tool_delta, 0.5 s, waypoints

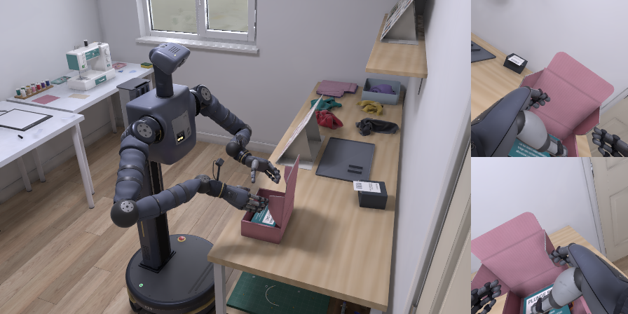R 74 903 1271, 69 47 55, 63 -1 -78, 90, tips 15 -6 125, 21 99 125, 4 99 125, -13 99 122, -28 100 105. L 118 901 1388, 15 35 -93, -99 1 -16, 89, tips 15 5 125, 22 -99 125, 4 -99 125, -12 -100 121, -27 -98 105. Base. Camera 1085, 0 50 87, 100 1 0

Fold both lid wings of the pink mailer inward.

R496503493498500501499t500500500i501499501m501499500r500500500l499500500 L503504506498500501501t500500500i500500500m500500500r500500500l500498500
